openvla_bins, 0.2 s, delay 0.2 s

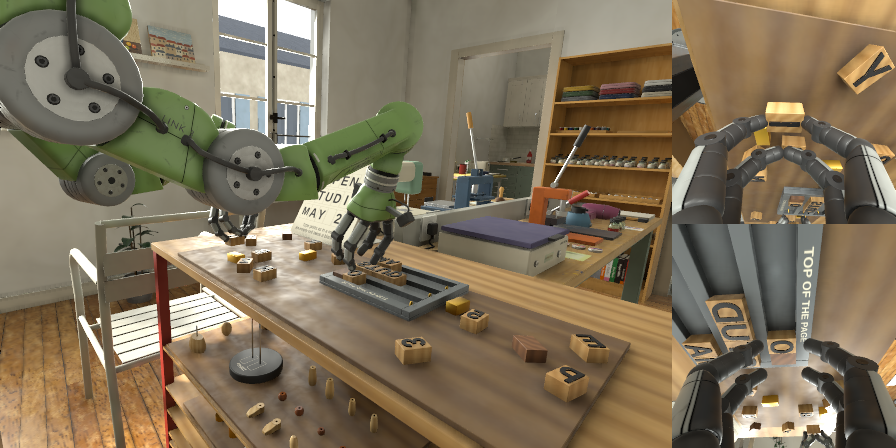R 42 64 734, -23 88 41, -75 11 -66, 43, tips 18 -30 147, 18 30 147, -18 28 146, -18 -28 146. L -241 24 926, 20 98 0, 66 -13 74, 34, tips 18 25 147, 18 -25 146, -18 -7 141, -18 7 141. Base. Camera 285, 3 -98 -20

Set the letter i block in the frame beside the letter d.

149 135 102 126 133 128 87 128 128 128 128 128 128 128 128 128 128 128 128 164 133 108 128 132 128 39 128 128 128 128 128 128 128 128 128 128 128 128 128 128 128
